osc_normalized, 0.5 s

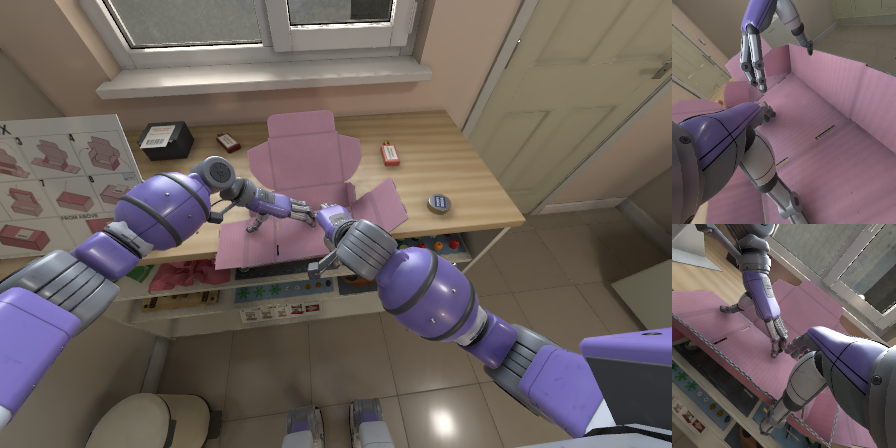R 415 -22 912, 19 5 -98, 95 24 20, 96, tips 15 -14 122, 21 106 124, 4 107 125, -13 107 121. L 494 98 858, 2 -2 -100, -2 100 -2, 96, tips 15 36 106, 21 -130 107, 4 -130 108, -13 -131 104. Base. Head -6 54. Camera 110 -8 1391, 58 -6 -81, -10 -99 0

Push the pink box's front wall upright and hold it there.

[0.125, -0.023, -0.116, -0.050, 0.239, -0.141, -1.00, 0.000, 0.000, 0.000, 0.000, 0.000, 0.000, 0.000, 0.000, 0.000, 0.000, 0.000, 0.000, 0.000, 0.000, 0.000, 0.000, 0.000, 0.000, -1.00, 0.000, 0.000, 0.000, 0.000, 0.000, 0.000, 0.000, 0.000, 0.000, 0.000, 0.000, 0.000, 0.000, 0.000, 0.000, 0.000, 0.000]
